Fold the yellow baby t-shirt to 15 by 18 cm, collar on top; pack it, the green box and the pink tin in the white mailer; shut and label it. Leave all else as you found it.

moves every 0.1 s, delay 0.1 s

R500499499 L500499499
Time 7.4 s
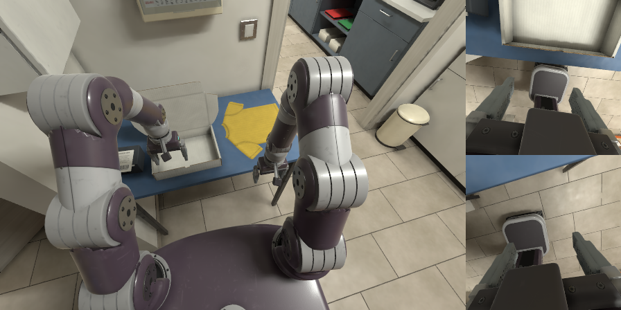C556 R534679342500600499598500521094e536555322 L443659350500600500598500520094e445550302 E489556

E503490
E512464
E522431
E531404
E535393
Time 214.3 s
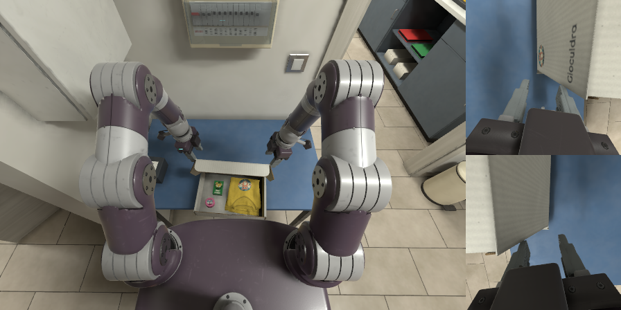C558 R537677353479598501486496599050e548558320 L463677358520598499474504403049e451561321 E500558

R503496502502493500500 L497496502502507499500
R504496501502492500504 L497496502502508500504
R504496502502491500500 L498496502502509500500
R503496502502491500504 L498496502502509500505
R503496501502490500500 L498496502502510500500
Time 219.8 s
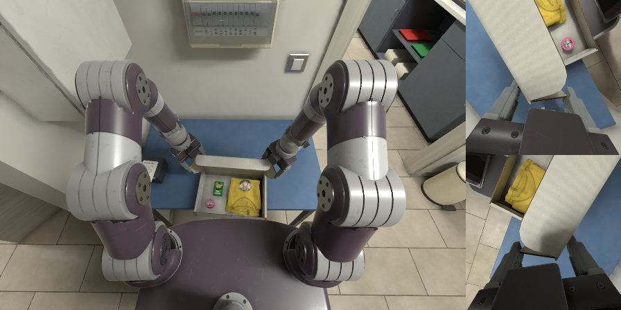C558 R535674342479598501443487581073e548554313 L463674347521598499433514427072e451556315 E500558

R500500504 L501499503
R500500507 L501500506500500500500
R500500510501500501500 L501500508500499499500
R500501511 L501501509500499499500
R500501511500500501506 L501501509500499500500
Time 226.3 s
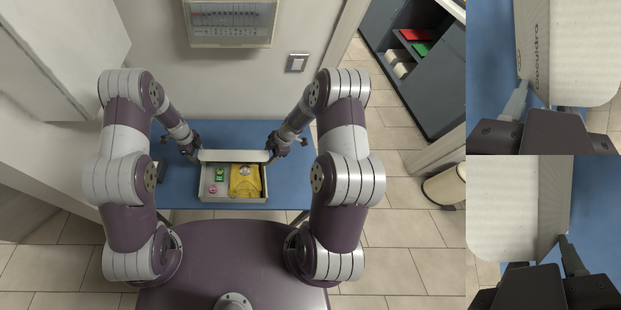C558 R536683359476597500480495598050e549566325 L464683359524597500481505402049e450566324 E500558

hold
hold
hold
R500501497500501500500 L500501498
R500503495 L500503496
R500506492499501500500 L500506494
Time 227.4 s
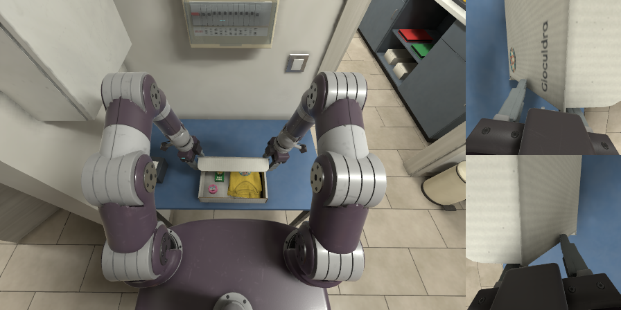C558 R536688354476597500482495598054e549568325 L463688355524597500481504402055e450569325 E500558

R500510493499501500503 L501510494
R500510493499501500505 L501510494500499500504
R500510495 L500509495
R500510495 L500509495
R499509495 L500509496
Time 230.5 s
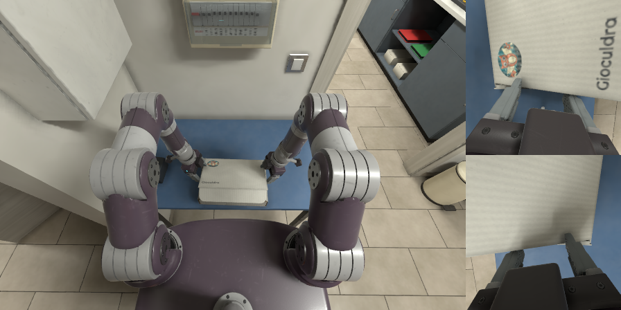C558 R536707351476597501480494598070e550584330 L463707352524597500478505403070e449585330 E500558

R500501508 L501500507
R500501508500500500500 L501500508
R500500509 L501500508500499500500
R500500509 L500500508
R499500507 L500499507
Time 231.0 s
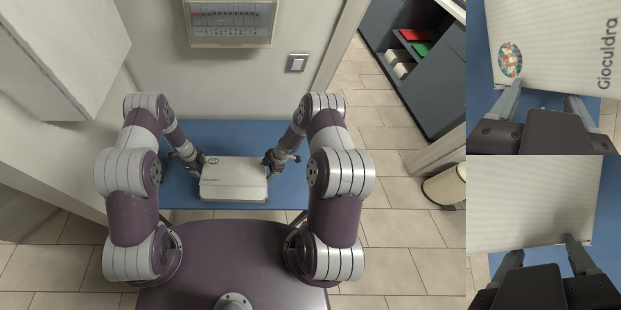C558 R536707356476597501480494598070e550586332 L463707357524597500478505402070e450586332 E500558

R499500505500500500500 L500499504
L501499502
hold
hold
hold
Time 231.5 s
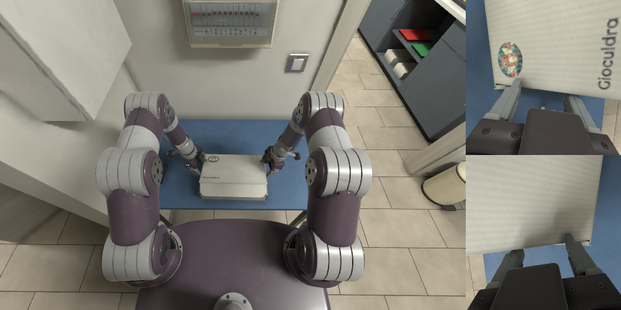C558 R536707358476597500479494598070e550586332 L463707358524597500479505402070e450587332 E500558

R501496499499502499503 L500500500501503500500
R502491499499503498507 L499500501502506500497
R503485499499504497500 L499500502502508500500
R503482497499504496500 L499501502502510500497
R502481496499504495500 L499501501502509500500
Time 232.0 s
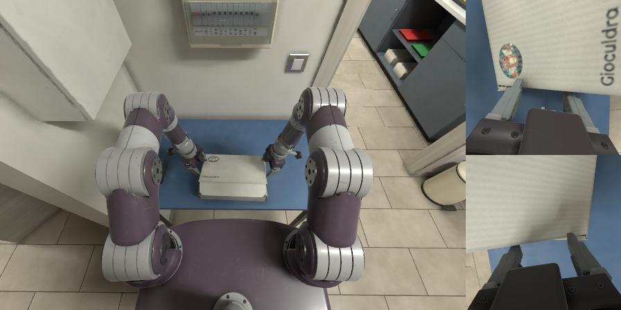C558 R537703358480598500484497599077e549583332 L463707360524597500469508405066e449587332 E500558

R500481495499504494500 L499501500502506500500
R498480494500504493500 L500500500501503500500
R496480493500504492500 L500500499
R494481491499505492500
R492483489499505493500
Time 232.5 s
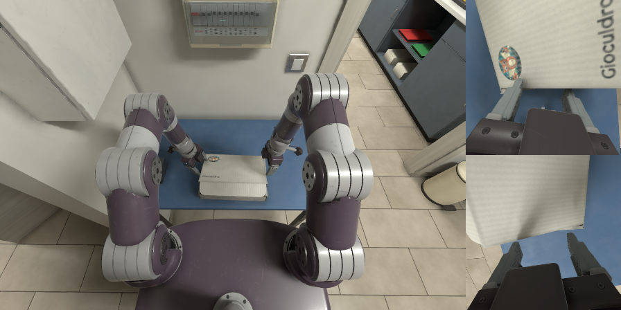C558 R536691354494600501492499600077e542569328 L463707360524597500462510408067e449587332 E500558

R491487488499504495500
R489491487499503497500
R485494487500503499500
R480497485501503500500
R475498485503502501500
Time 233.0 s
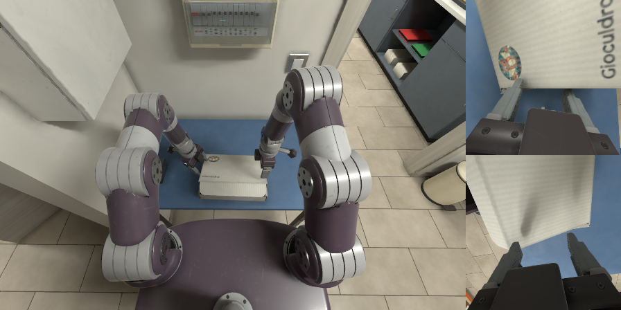C558 R529687348500600501498499600077e534564323 L463707360524597500462510408067e449587332 E500558

R471498484503501501500
R470498485504501502500
R470499486504501503500
R474500488504500503500
R477501490504500503503
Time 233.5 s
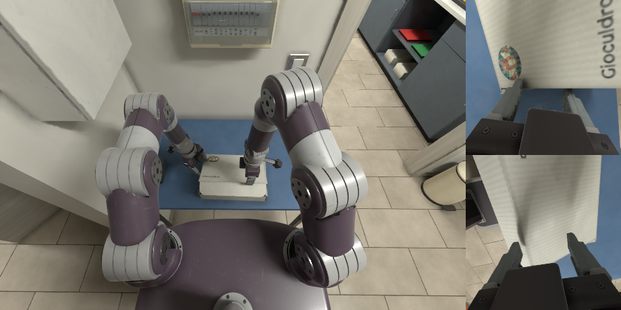C558 R514687340496600509500491600077e523562318 L463707360524597500462510408067e449587332 E500558

R479503490505500503500
R480505491506499504500
R482507493506499504500
R486507494505499504500
R490506495504500503500
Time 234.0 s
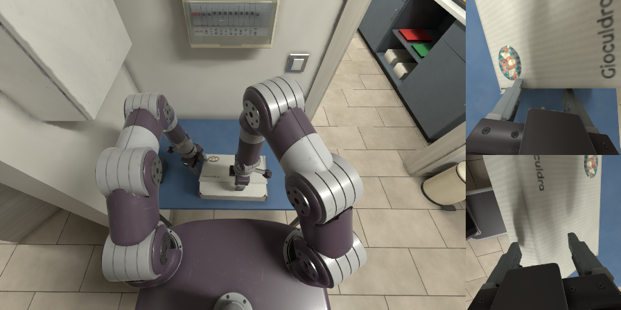C558 R504690336490598518500482598080e517564315 L463707360524597500462510408067e449587332 E500558

R494504497502500502500
R497502498501499502500
hold
hold
hold
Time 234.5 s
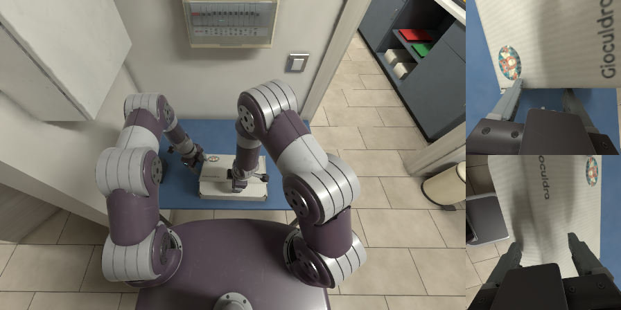C558 R502691336487597520500479598080e515567315 L463707360524597500462510408067e449587332 E500558

R500500497500501499497
R500500496500501499491
R499501494499501498500
R499502493499501498495
R499502494499501498500
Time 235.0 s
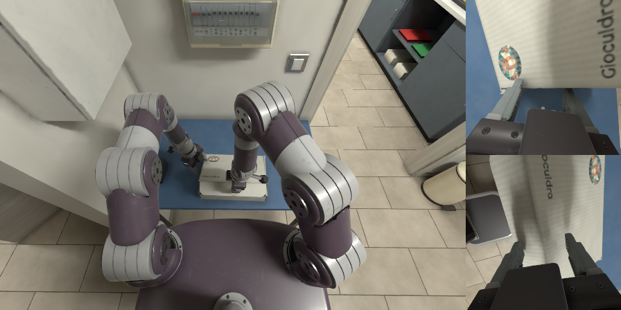C558 R502692334490598520501480598066e513567314 L463707360524597500462510408067e449587332 E500558

R500503495498501497494
R500504496498501497500
R500505497499501498497
R500505499
R500505500
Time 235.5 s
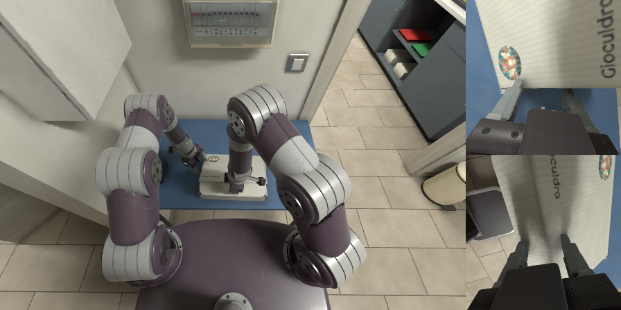C558 R501694332494598518502482598057e510568314 L463707360524597500462510408067e449587332 E500558

R501504500
R501503500
hold
R500501500500500500497
hold
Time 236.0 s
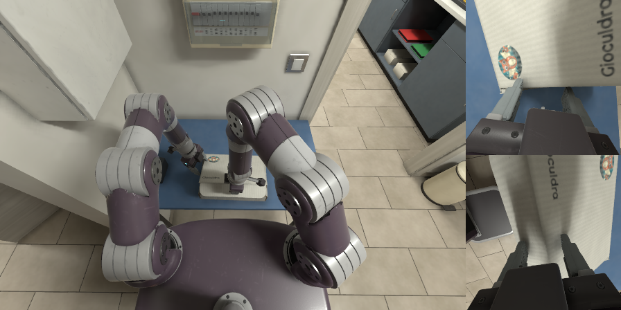C558 R501696333494598518502482598057e510570315 L463708360524597500462509408067e449588332 E500558

hold
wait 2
L499490499500500500492
L498481499500500500480
L498479500500498501500
R501499499 L500482501500496502493
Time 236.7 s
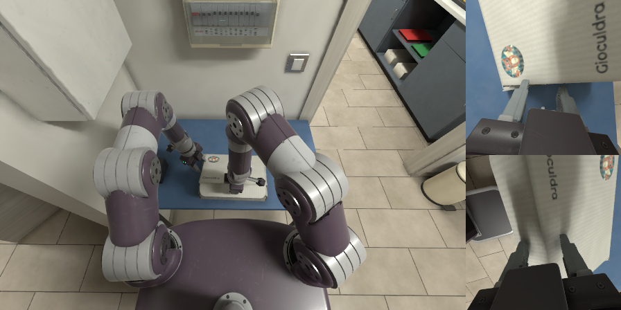C558 R501696333495598518502482598054e510571315 L462703360524597500462510408047e449582330 E500558

L506488504501493504500
L512493508501491505492
L517496512501489506500
L521497515501489506493
L524497517501489506500
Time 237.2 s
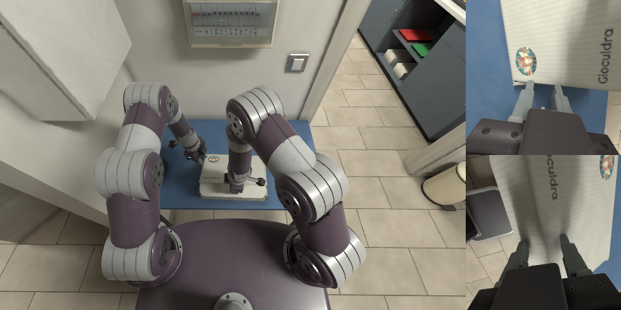C558 R501696333494598518502482598054e510570315 L466698364516599504475508404032e455579330 E500558

L526497518501489506492
L527497518501488506500
L527498518501489505494
L528500518503492503500
R500500499 L529501519504496500497
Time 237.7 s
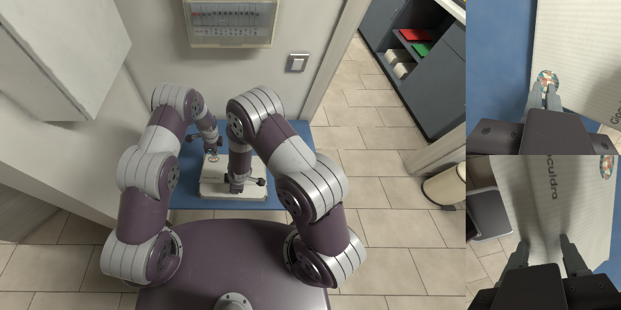C558 R501696333494598518502482598054e510570315 L481697376504600508495509400011e471583332 E500558

L531504519505498498500
L533507520505499498495
L529510517505500498500
L524513512505501497500
L517520505504501497500
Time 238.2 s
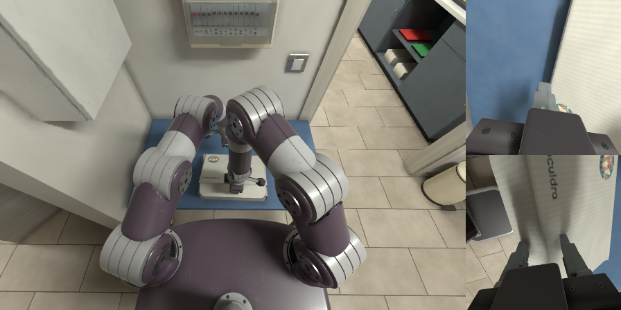C558 R501696333494598518502482598054e509570315 L496701385505599516498516401000e478591333 E500558

L511527501503500498500
L506529499
L503526497502500499500
L501518493
L500511491
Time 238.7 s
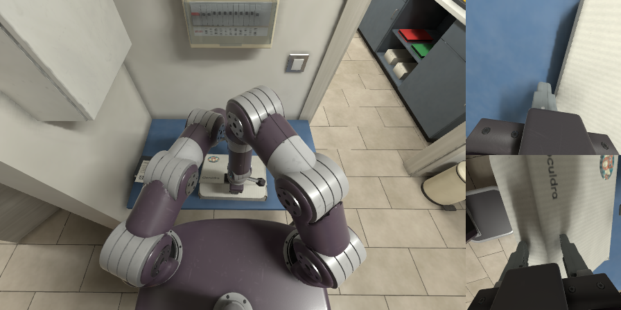C558 R501696332494598518502482598054e509570315 L502714387508598520498520402000e481604334 E500558

L499505493
hold
hold
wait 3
L501499500
hold
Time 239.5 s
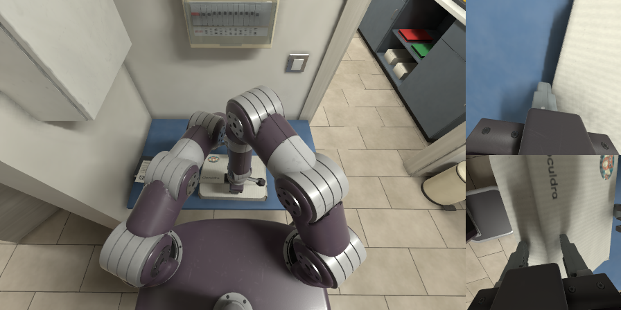C558 R501696333494598518502482598054e509570315 L502717384508597521498521402000e482605334 E500558

L500499499
hold
hold
R500500499501500500500
R500501500503500501500
R500502501505500501500
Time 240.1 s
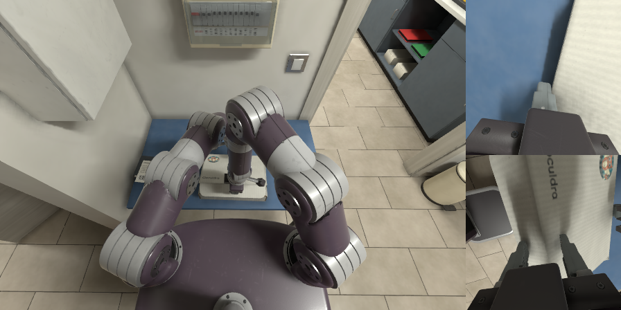C558 R501696333494598519502481598054e509570315 L502717385508597521498521402000e482605334 E500558

R500502501506500502500
R500502501506500502500
R500502501507499502497
R500502501507499501500
R500502501507500501497
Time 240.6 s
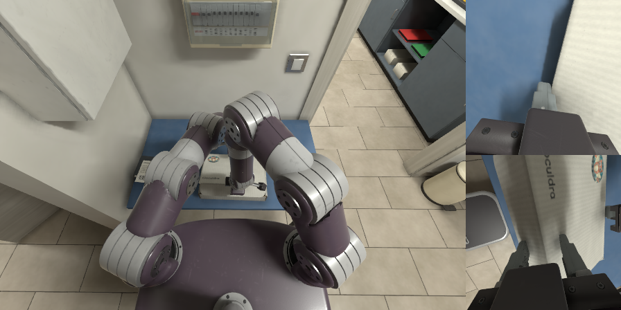C558 R501698333491595530502470595052e508573314 L502717385508597521498521402000e482605334 E500558

R500502502507499502500
R500503502507499502500
R500503501508499501500
R500503501508499501496
R500503502507499501500
